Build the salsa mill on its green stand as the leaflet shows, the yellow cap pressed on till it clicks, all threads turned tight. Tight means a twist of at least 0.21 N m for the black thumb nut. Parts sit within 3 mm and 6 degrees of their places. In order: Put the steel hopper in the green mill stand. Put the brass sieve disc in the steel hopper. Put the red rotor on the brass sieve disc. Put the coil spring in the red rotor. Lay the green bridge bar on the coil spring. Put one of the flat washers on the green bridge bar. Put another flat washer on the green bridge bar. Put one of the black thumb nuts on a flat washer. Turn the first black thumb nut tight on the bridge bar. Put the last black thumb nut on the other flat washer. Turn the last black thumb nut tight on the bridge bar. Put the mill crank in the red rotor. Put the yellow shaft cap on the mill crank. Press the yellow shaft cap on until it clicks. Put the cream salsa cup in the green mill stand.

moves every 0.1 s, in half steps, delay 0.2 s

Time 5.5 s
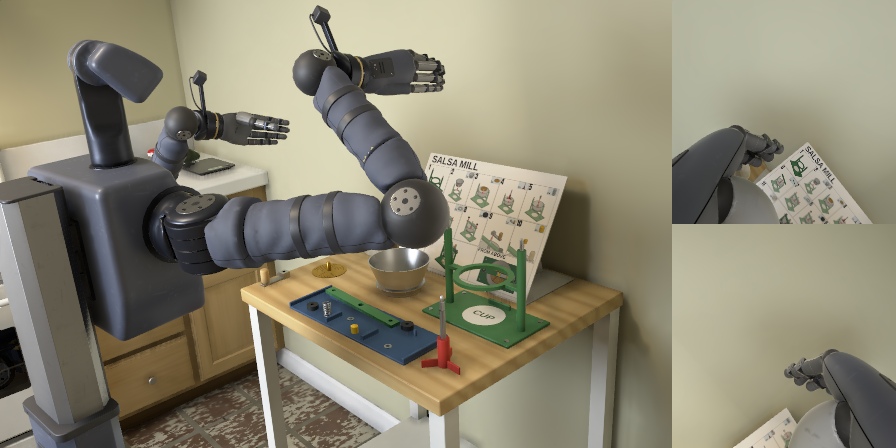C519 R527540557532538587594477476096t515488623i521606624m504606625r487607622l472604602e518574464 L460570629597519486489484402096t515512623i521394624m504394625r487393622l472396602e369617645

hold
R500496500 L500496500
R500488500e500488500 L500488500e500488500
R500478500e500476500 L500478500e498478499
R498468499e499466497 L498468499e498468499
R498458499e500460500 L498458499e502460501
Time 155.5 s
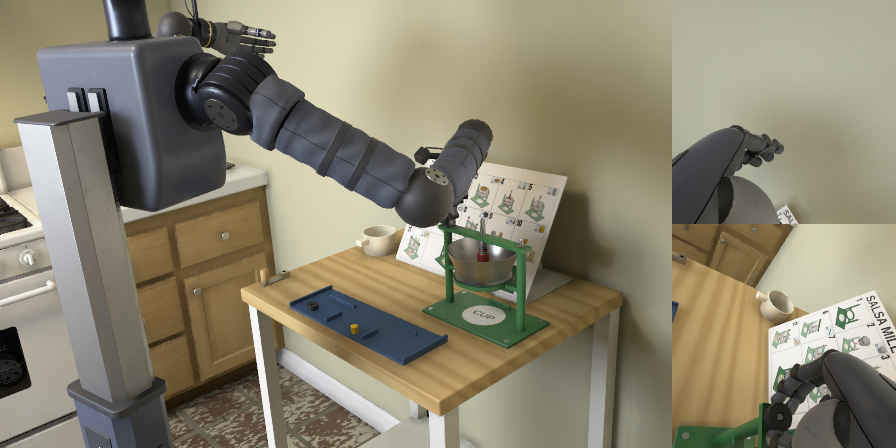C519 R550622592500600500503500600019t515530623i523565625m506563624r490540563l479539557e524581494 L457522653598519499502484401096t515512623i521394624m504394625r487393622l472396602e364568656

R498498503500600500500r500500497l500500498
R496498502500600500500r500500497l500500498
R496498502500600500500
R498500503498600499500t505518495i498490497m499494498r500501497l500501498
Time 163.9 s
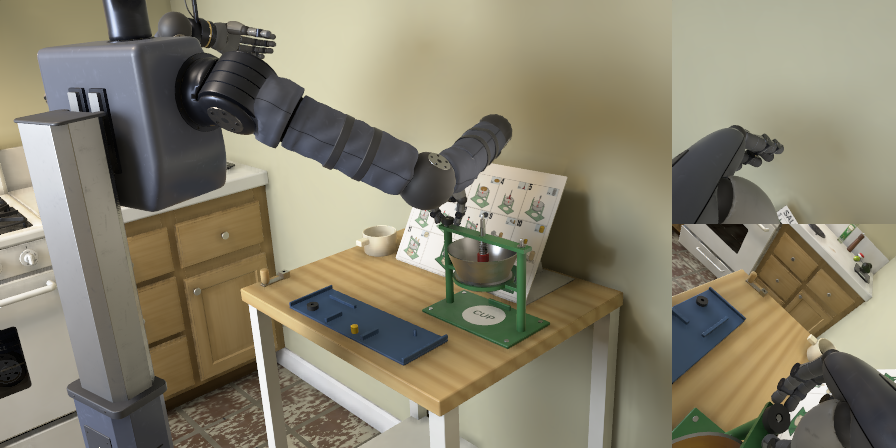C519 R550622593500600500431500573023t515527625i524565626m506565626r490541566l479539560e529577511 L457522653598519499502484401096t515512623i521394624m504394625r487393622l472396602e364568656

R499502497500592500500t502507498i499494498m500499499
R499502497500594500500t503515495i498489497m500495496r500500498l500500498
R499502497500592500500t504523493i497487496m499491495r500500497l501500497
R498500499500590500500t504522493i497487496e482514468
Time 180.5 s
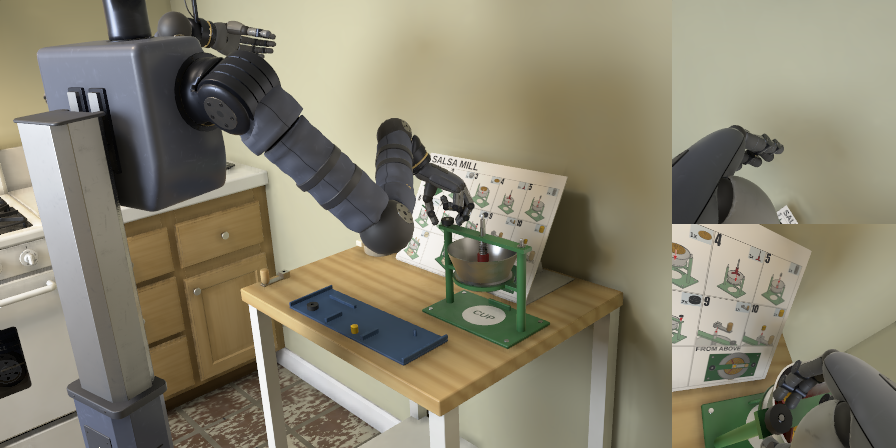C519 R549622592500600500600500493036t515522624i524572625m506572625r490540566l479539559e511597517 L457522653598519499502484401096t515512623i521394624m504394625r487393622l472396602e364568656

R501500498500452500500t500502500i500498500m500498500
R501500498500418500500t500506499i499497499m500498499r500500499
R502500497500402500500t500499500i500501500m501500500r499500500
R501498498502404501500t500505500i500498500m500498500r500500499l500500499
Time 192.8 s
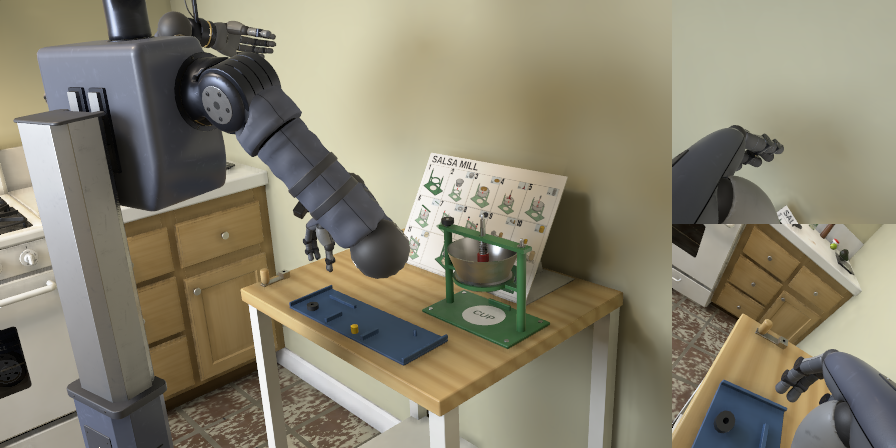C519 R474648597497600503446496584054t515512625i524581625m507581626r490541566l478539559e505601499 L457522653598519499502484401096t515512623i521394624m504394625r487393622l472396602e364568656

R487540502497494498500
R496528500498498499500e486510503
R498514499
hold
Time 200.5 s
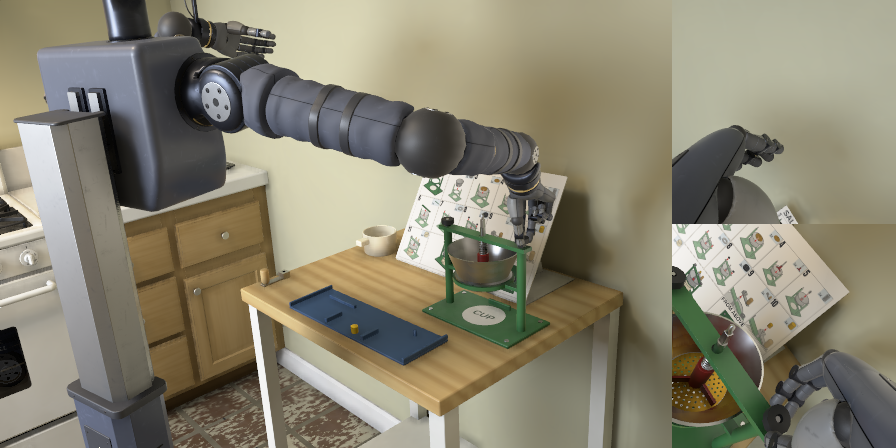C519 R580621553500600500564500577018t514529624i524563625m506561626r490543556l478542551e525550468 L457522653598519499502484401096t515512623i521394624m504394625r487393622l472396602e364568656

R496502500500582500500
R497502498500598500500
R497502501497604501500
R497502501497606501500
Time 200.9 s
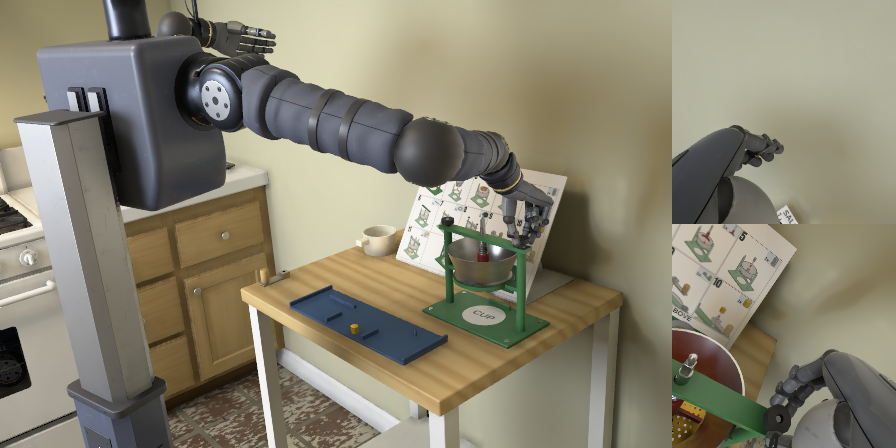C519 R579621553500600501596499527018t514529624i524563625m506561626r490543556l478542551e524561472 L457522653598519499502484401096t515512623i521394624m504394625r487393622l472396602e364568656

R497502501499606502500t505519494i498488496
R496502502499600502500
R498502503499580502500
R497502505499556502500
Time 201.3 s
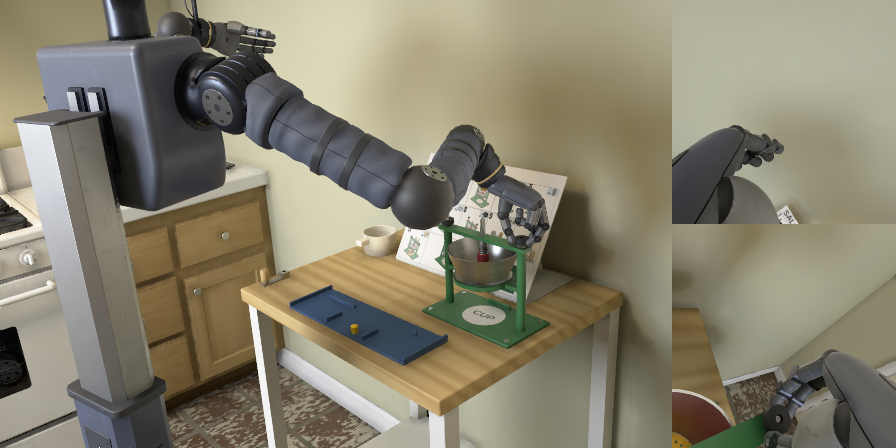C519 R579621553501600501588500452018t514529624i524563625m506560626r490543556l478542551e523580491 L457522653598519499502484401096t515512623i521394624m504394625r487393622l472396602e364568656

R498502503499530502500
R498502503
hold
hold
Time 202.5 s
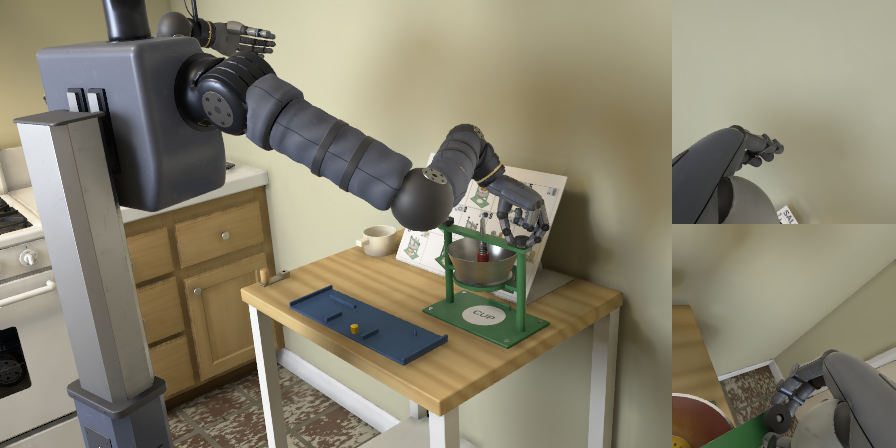C519 R579622553499600499600500492025t515526624i524567625m506564626r490543556l478542551e524570478 L457522653598519499502484401096t515512623i521394624m504394625r487393622l472396602e364568656

R501496503503410499500t501500500m500504500r500499504
R503496499503426499500m500500499r500500503l501497504
R504498498502434501500m500499500r500500502l501498503
R506498499502436501500r500500502l501499503
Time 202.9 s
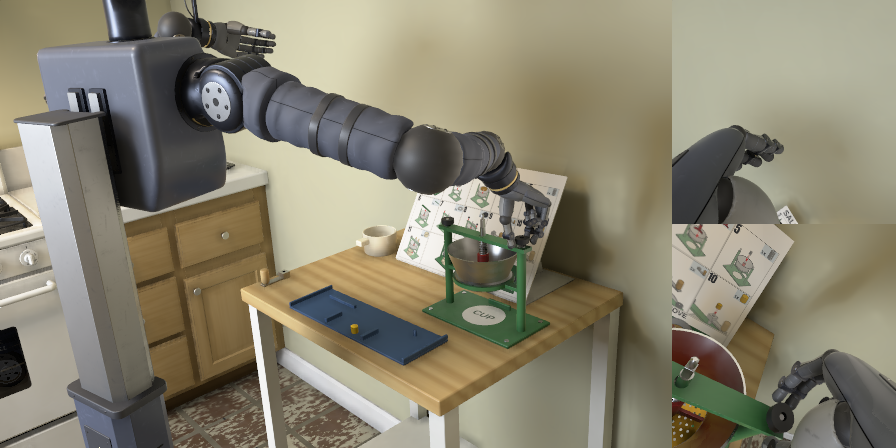C519 R578622553500600499576501565033t515523624i524570625m506571626r490541561l478540556e525553468 L457522653598519499502484401096t515512623i521394624m504394625r487393622l472396602e364568656

R504500500500438500500r500500502
R502500501501440498500r500500502l500500502
R500500500500436500500r500500502
R500498500500428500500r500500502
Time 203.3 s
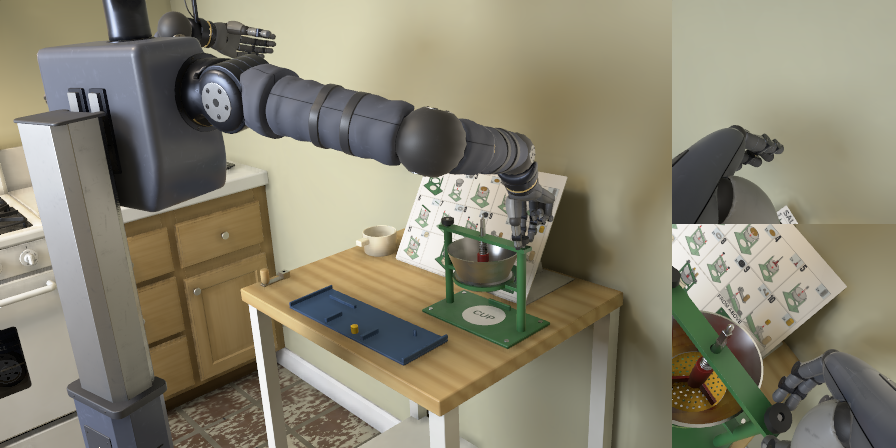C519 R579622553500600499544501590032t515524624i524570625m506571626r490540564l479539558e526553469 L457522653598519499502484401096t515512623i521394624m504394625r487393622l472396602e364568656

R501500503502420501500
R501502503500410500500
R501502503500400500500
R499500502500394500500
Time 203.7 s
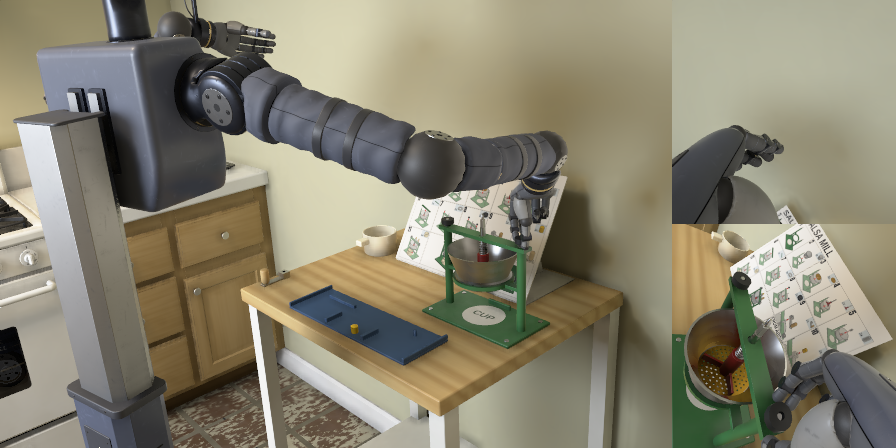C519 R580622553500600500481500598032t515524624i524570625m506570626r490540566l478539560e528565481 L457522653598519499502484401096t515512623i521394624m504394625r487393622l472396602e364568656

R498500503498392499500e535488627
R499498502498408499500
R501496498498432499500
R499498497498460499500
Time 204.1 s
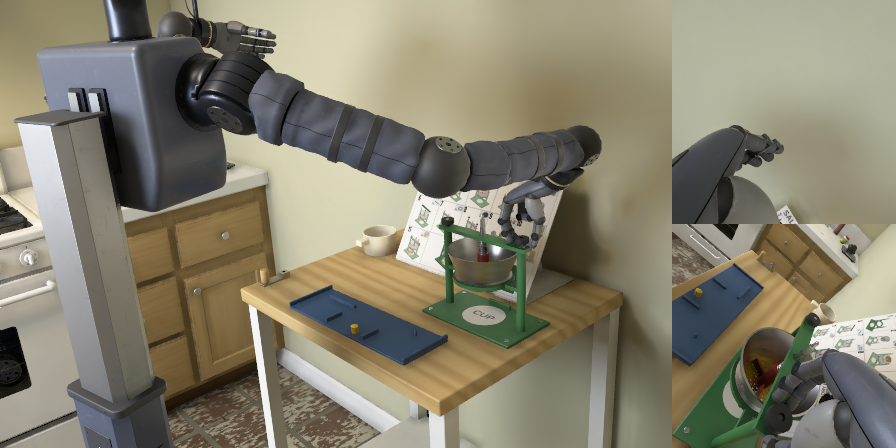C519 R579622554500600501423499564032t515524624i524570625m506570626r490540566l478539560e534565506 L457522653598519499503484401096t515512623i521394624m504394625r487393622l472396602e364568656

hold
hold
hold
R500502500498506499500t500502500i500499500m500498500
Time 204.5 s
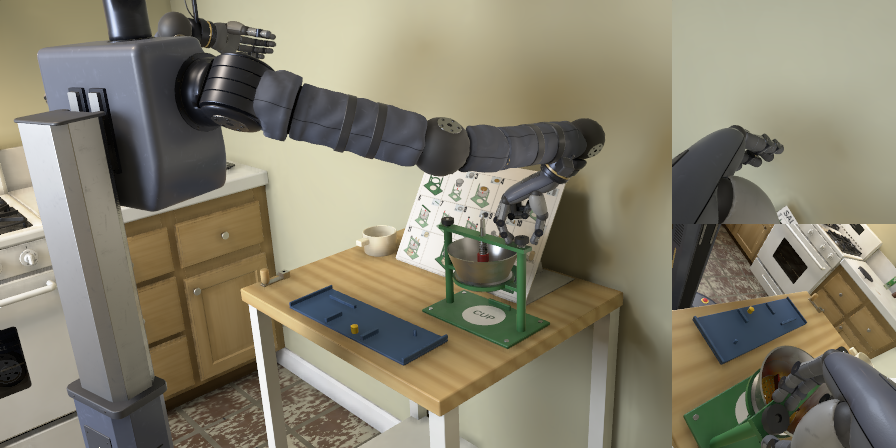C519 R579621554500600501410500543032t515524624i524570625m506570626r490540566l478539560e535563513 L457522653598519499502484401096t515512623i521394624m504394625r487393622l472396602e364568656

R500502500498518499500t500510500i500491500m500489500
R501500498500550500500t500512500i500489500m500487500
R500500496500584500500i500489500m500494499
R499500494500598500500t500503499i500499500m500498499e473504373
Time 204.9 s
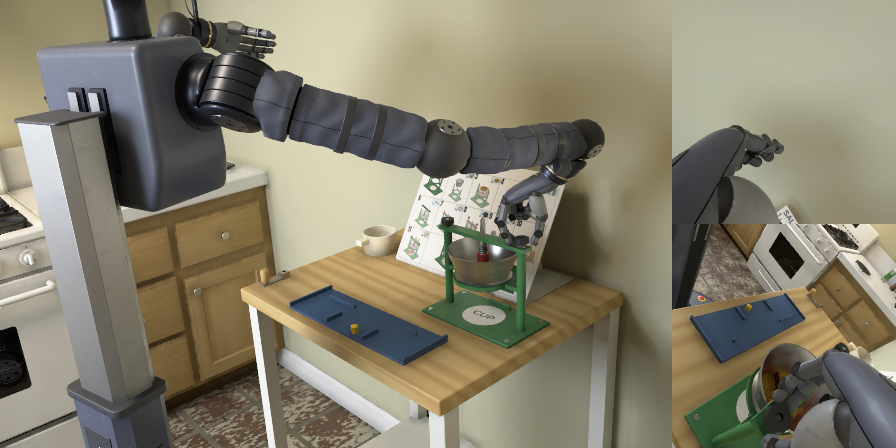C519 R580622554500600500419500559021t515528625i524565626m506563626r490540566l478539560e534565506 L457522653598519499502484401096t515512623i521394624m504394625r487393622l472396602e364568656

R499500494500602500500t502510497i499496498m500495497r500500499l501500499
R499500497503602499500t505517494i498492497m500490496r500500497l501500497
R499500497503600499500t505522493i498489496m500487495
R497498498500588500500t505520493i498488496r500500497
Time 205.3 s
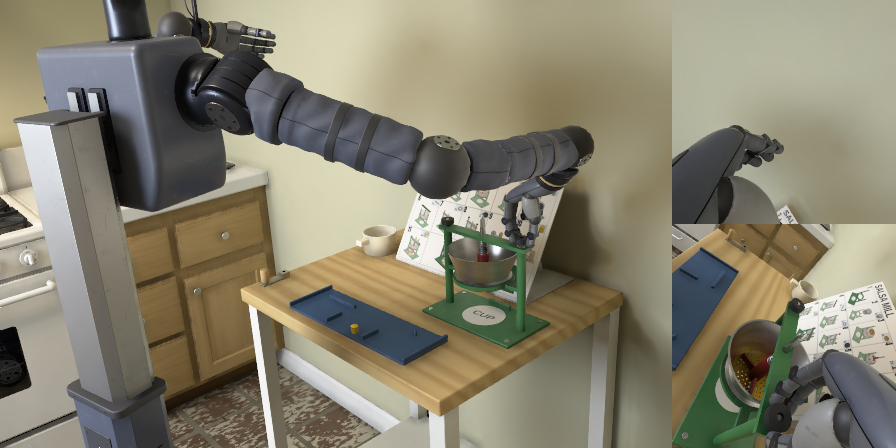C519 R580622553500600499471501596020t513530625i524565626m506564626r490540565l479539559e528563481 L457522653598519499502484401096t515512623i521394624m504394625r487393622l472396602e364568656

R496498500500574500500r500500497l501500497
R496500500501566498500
R496498500501562498500m499489495r500500497
R494498501502560501500r500501497l500500498
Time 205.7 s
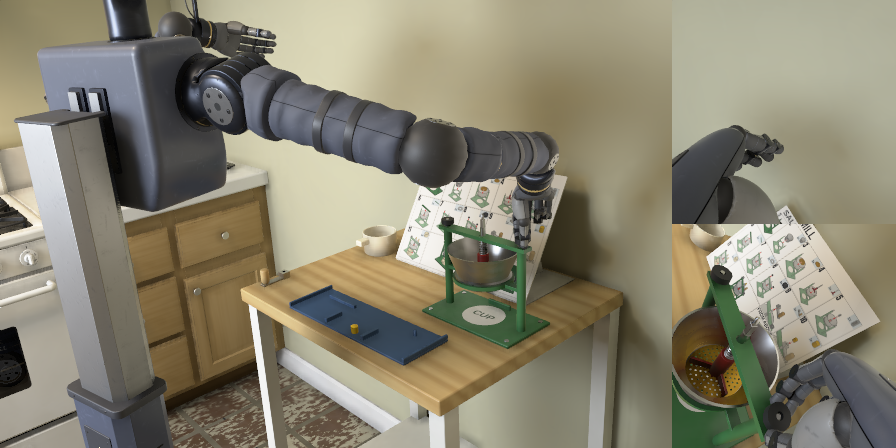C519 R580622553500600499539501592018t515530624i524564625m507562626r490540561l479539555e526551470 L457522653598519499502484401096t515512623i521394624m504394625r487393622l472396602e364568656

R494498501502560501500
R494498501500564500500
R494498501498574499500r500501498l500501499
R495498504499582497500
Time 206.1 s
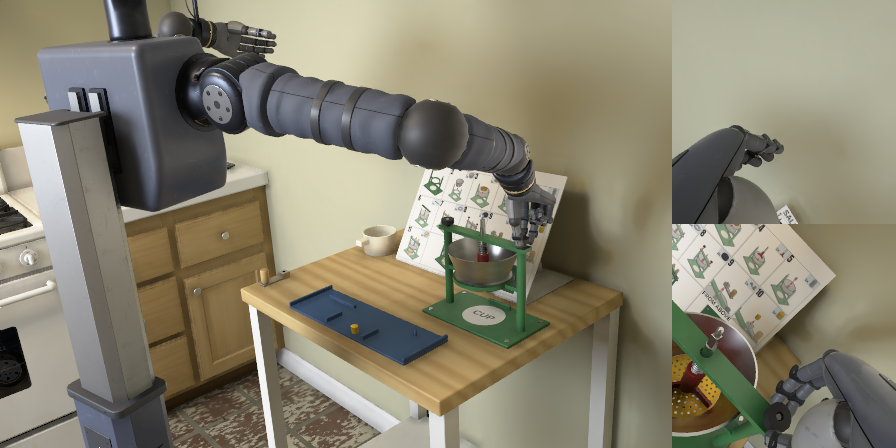C519 R580622553499600500575501566018t515530624i524564625m506562626r490541558l479539553e526549469 L457522653598519499502484401096t515512623i521394624m504394625r487393622l472396602e364568656

R495498504501590498500
R498498503501598498500r499501499l500501499
R498498503500602500500
R499498506498598499500
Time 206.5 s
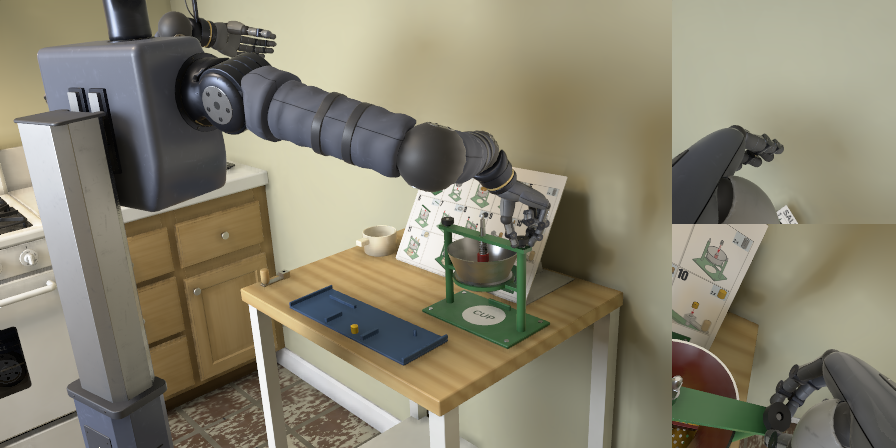C519 R579622553500600500600500505018t515530624i524564625m506561625r490542557l479540552e525564476 L457522652598519499502484401096t515512623i521394624m504394625r487393622l472396602e364568656

R499498506498580499500
R499498506498558499500
R500498504500532500500
R500496504500512500500
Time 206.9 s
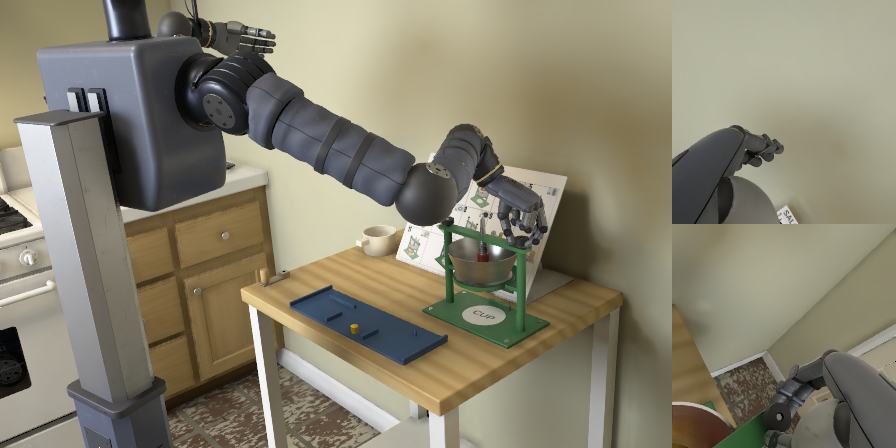C519 R579622553500600500585500448018t514530624i524564625m506561625r490542556l478541552e525577491 L457522653598519499502484401096t515512623i521394624m504394625r487393622l472396602e364568656

hold
hold
R500498504500494500500t504516496i498492498m500493497r500501499l500501499
R501498506500482500500t501505499i499497499m500497499r500500499l500501500
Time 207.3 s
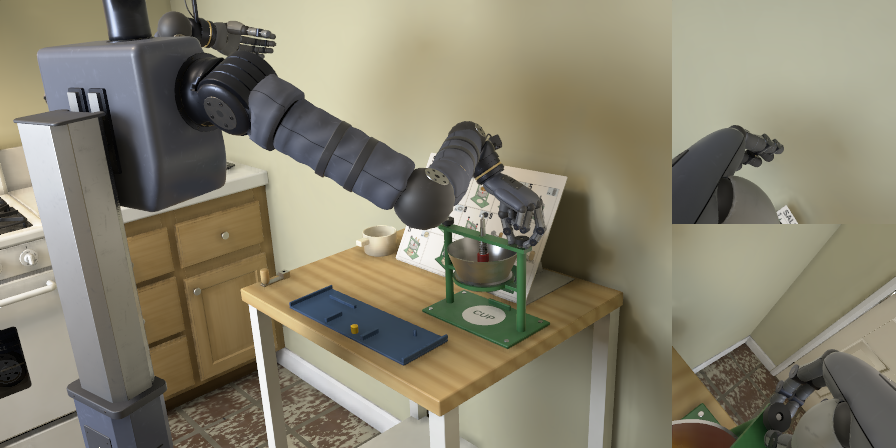C519 R579622553500600500582500443018t514530624i524564625m506561625r490542556l478541552e525578493 L457522653598519499502484401096t515512623i521394624m504394625r487393622l472396602e364568656

R502498504500448500500t500499500i500501500m500501500r500499500l500500501
R503498502500416500500t499498500i501502500m500502500r500500501l500499501
R501498503500400500500t500497500i501503500m500503500
R500498500500398500500t500496500i500504500m500504500e503406419
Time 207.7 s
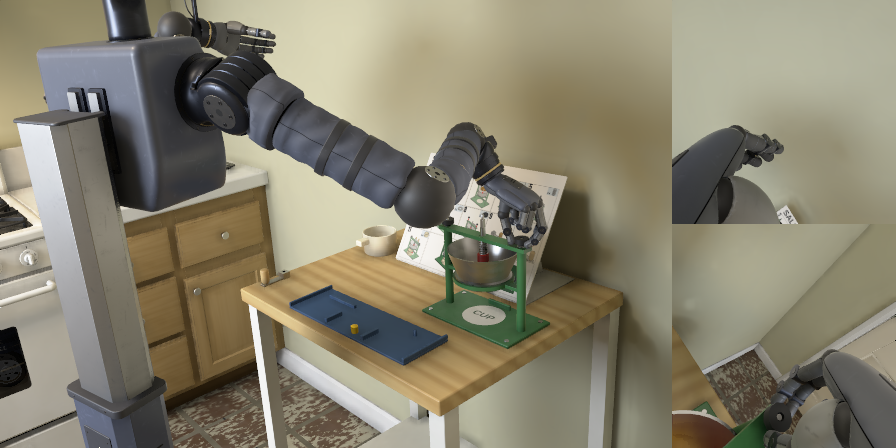C519 R579622553500600500597500476022t515528625i524566626m506563626r490542556l478541552e525572483 L457522653598519499502484401096t515512623i521394624m504394625r487393622l472396602e364568656

R500500500502400501500t500496500i500504500m500507500r500499504l501500502
R497500501502404501500i499502500m500506499r500499504l501500503
R500498500502416501500t500499500m500503500r500499503l501499503
R503498499502432501500r500498504
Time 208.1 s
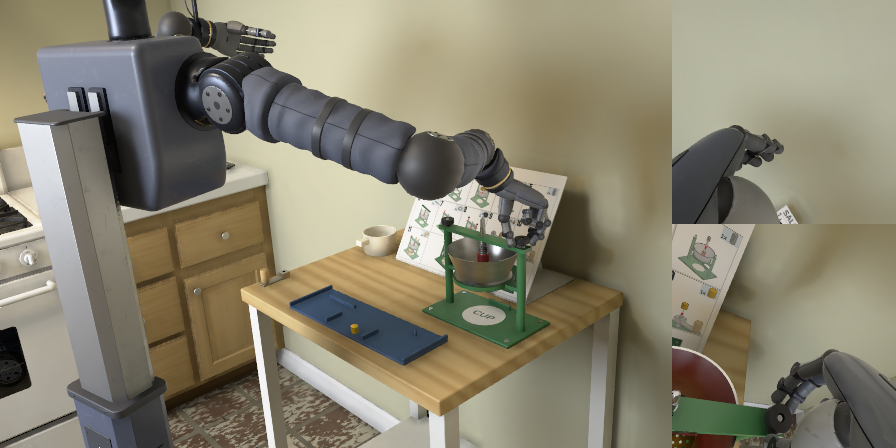C519 R579622553499600499587501549032t514524625i524570626m506570626r490541560l478541554e526554470 L457522653598519499502484401096t515512623i521394624m504394625r487393622l472396602e364568656

R504500498502440501500m500499500l501498503
R504500498501440498500r500499503
R503500499501440498500r500500502l501499503
R500500500500440500500r500500502l500500502
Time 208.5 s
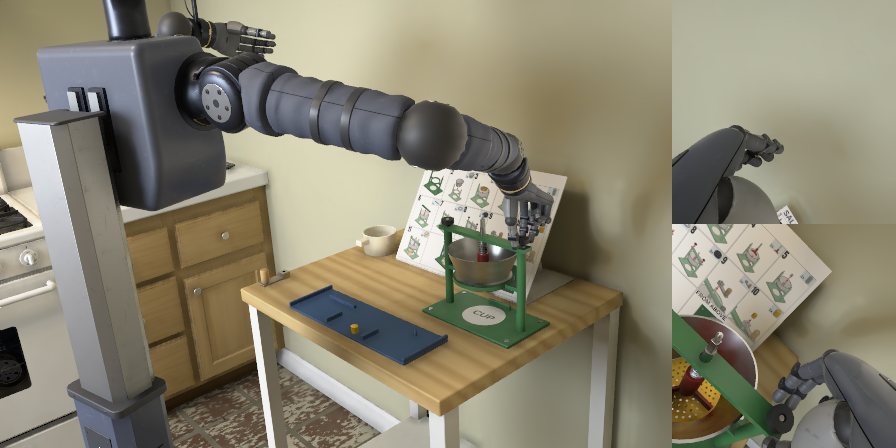C519 R579622553499600499558501581032t514523625i524570626m506570626r490540563l479539556e526549469 L457522653598519499502484401096t515512623i521394624m504394625r487393622l472396602e364568656

R499500502500436500500
R501500503500424500500r500501501
R501500503500412500500l500501501
R499500502500404500500
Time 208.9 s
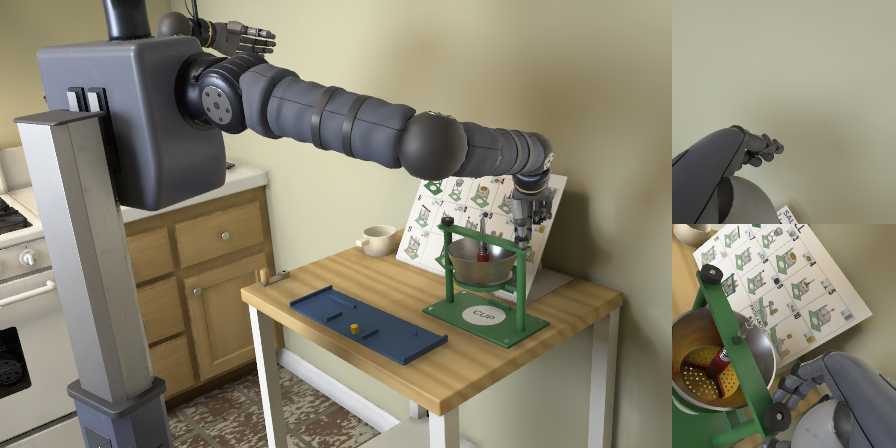C519 R579622553500600499515501599032t514523625i524570626m506570625r490540565l479539559e527558474 L457522653598519499502484401096t515512623i521394624m504394625r487393622l472396602e364568656

R499502502500400500500
R499500502500398500500e532508616
R499500502498400499500
R500498500498416499500
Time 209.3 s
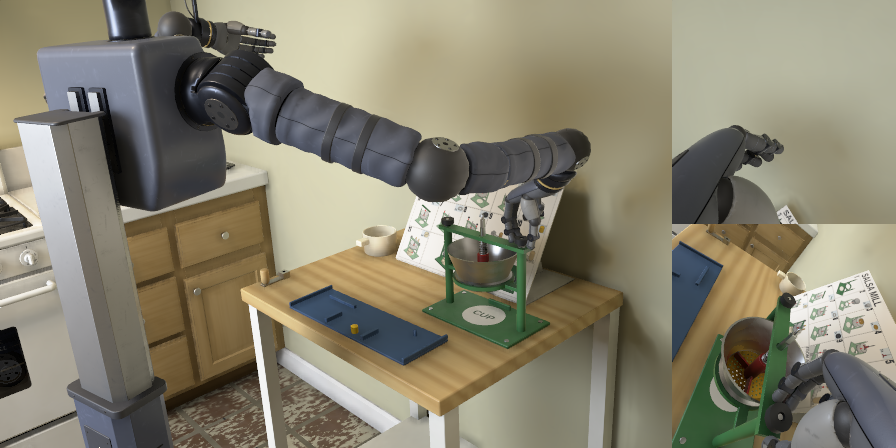C519 R579622554500600501438499578032t514523625i524570626m506570625r490541566l478539560e532566495 L457522653598519499503484401096t515512623i521394624m504394625r487393622l472396602e364568656

R500498500497438501500
R499498497497466498500
hold
hold
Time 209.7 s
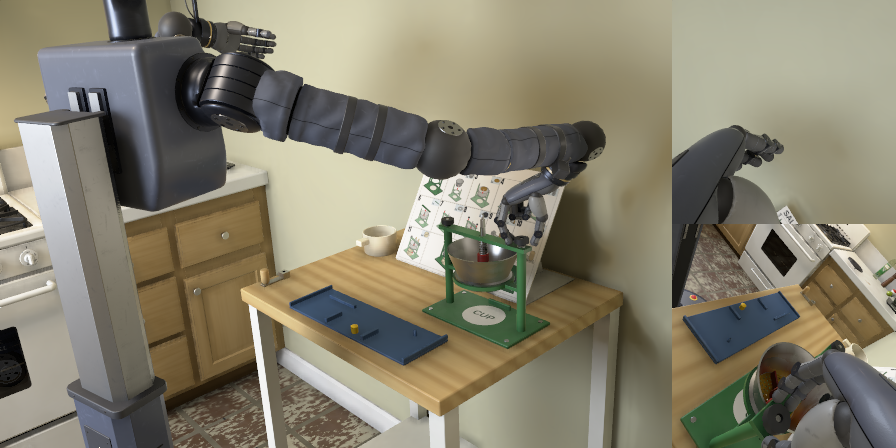C519 R579621554500600501409499541032t514523625i524570626m506570625r490541566l478539560e535563513 L457522653598519499502484401096t515512623i521394624m504394625r487393622l472396602e364568656

hold
R503500499500506500500t501504500i500496500m500497500
R502500501500518500500t501513500i500488500m500488500
R500502500498552499500t501510500i500490500m500491500
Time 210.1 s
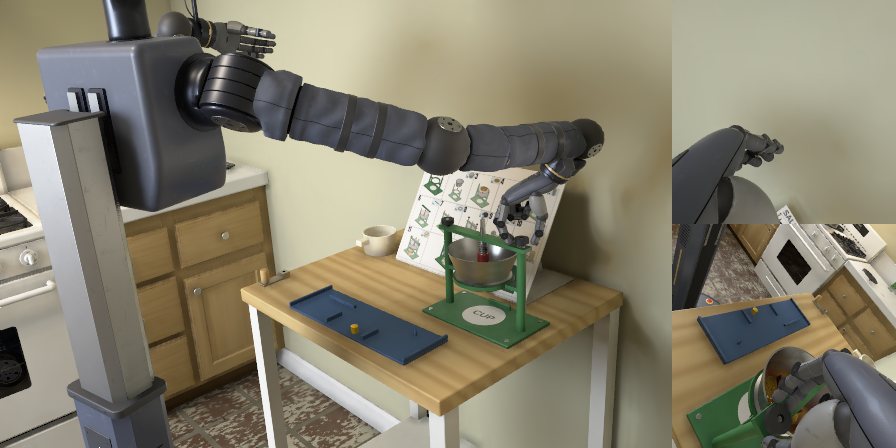C519 R579622554500600501409500542031t514524625i524569626m506569625r490541566l478539560e535563512 L457522653598519499502484401096t515512623i521394624m504394625r487393622l472396602e364568656

R500502496500584500500t500506498i500498499m500498499l501500499e483514391
R500502493502600501500t502513495i499496497m500499497r500500497l501500498
R500502496502604501500t503520492i498492496m500495496l501500497
R499500497500604500500t505519494m500492497r500500497
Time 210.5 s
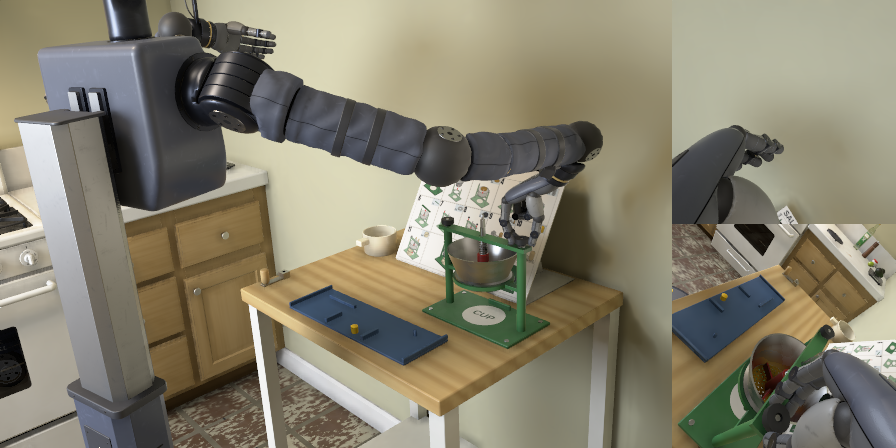C519 R580622554501600500436501577022t513528625i524565626m506564626r490541566l479539559e532565493 L457522653598519499502484401096t515512623i521394624m504394625r487393622l472396602e364568656

R497498501500602500500i498489497m500491497r500500497l500500497e478436402
R496498502501588498500t504516495i498488497r500500497
R496498500503572499500t503517495l500500498
R497498501503564499500r500500497l501501498
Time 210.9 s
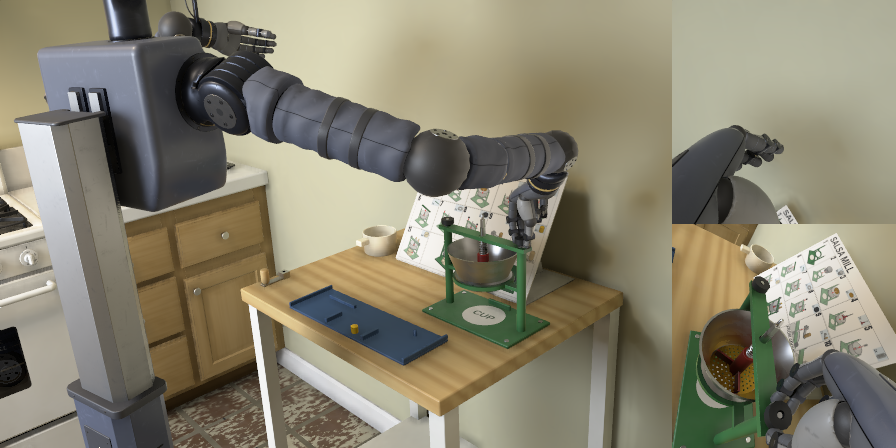C519 R580622553500600499507501600019t514531624i524566625m506564625r490540562l479540556e527555473 L457522653598519499502484401096t515512623i521394624m504394625r487393622l472396602e364568656

R497498501500562500500
R494498501500558500500t504518494r500501497l500501498
R496498502500556500500
R496500502500560500500
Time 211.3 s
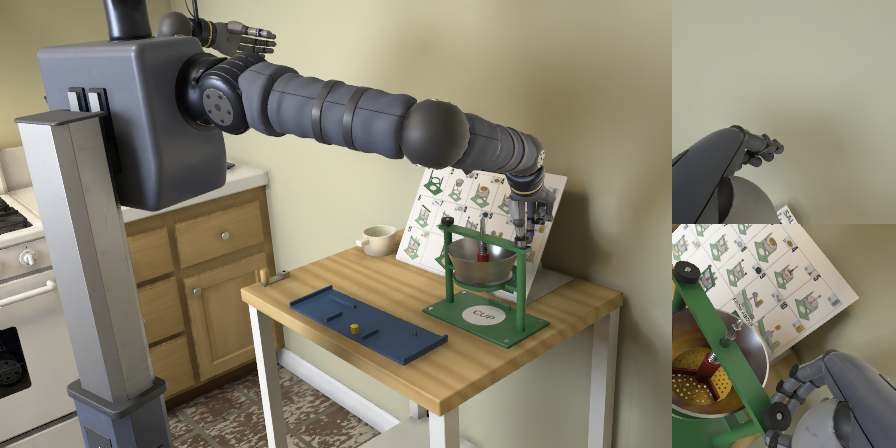C519 R579622553500600499557501582019t514530624i524565625m506563625r490541559l479541553e527547469 L457522653598519499502484401096t515512623i521394624m504394625r487393622l472396602e364568656

R496500502500568500500m500493497r500501498l500501498e504512509
R496498502501576498500
R498498503499584497500
R498498503498594499500t505518494r499502499
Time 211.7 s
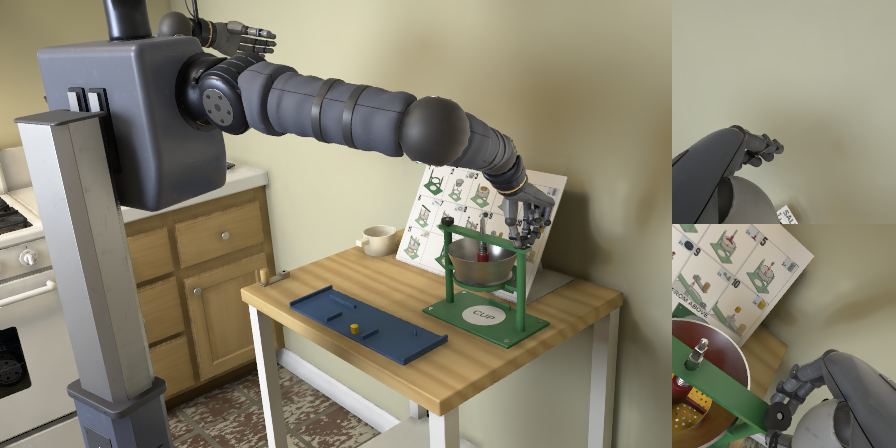C519 R579622553499600500586501552019t514530624i524565625m506563625r490542557l478541551e527549470 L457522653598519499502484401096t515512623i521394624m504394625r487393622l472396602e364568656

R500498504500602500500
R500498504500604500500
R500498504498592499500
R500498504497572501500
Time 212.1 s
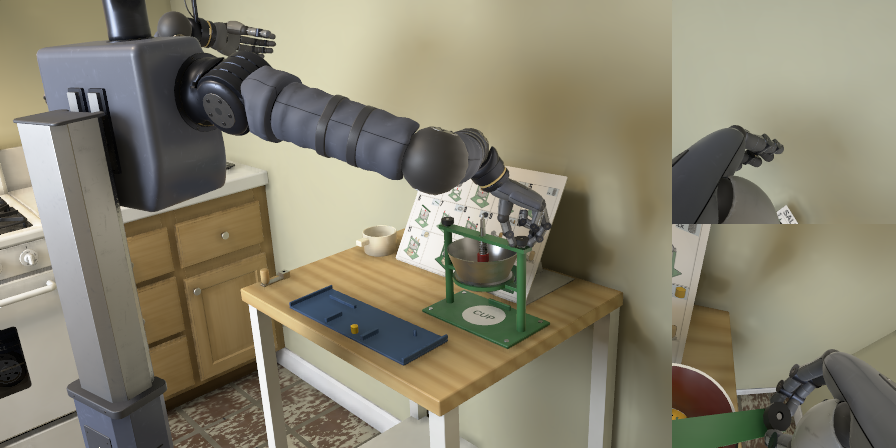C519 R579622553500600501599501483019t515530624i524565625m506563624r490543555l478542551e528566483 L457522653598519499502484401096t515512623i521394624m504394625r487393622l472396602e364568656

R500498504497546501500
R501498503498520499500
hold
hold
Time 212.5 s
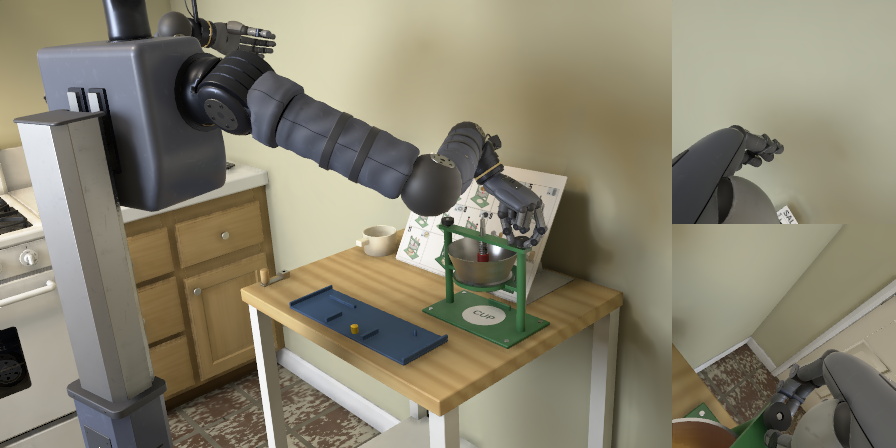C519 R579622553500600500581500441019t515530624i524565625m506563624r490543555l478542551e528573493 L457522653598519499502484401096t515512623i521394624m504394625r487393622l472396602e364568656

R502498504
R502498504499496502500t502510498i499495499m500497499
R502498504500492500500t501500500i500500501m500499500
R503498502500466500500t500498500i500501500m500502500
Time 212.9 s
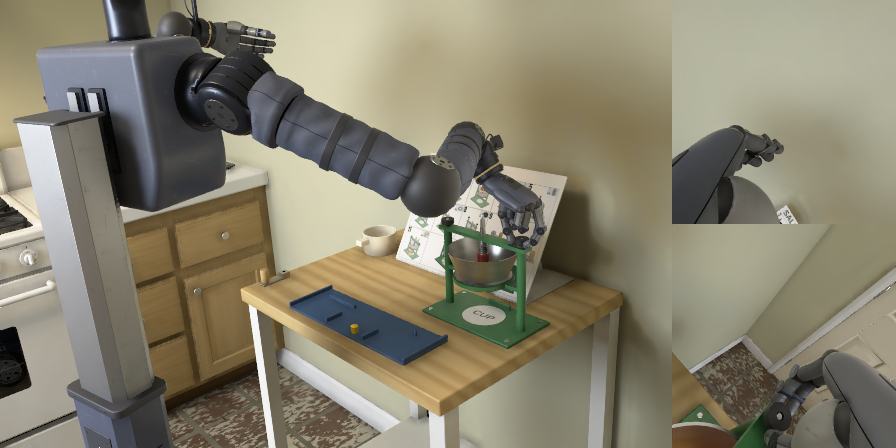C519 R579622553500600500581500442020t515529624i524565626m506563625r490543555l478542551e528573493 L457522653598519499502484401096t515512623i521394624m504394625r487393622l472396602e364568656

R503498502500426500500t500498500i500503500m500503500
R500500500499400502500t500497499i500504499m500504499e499424410
R499500497499392502500t500498500m500503500
R499500497502392501500t500498500m500502500
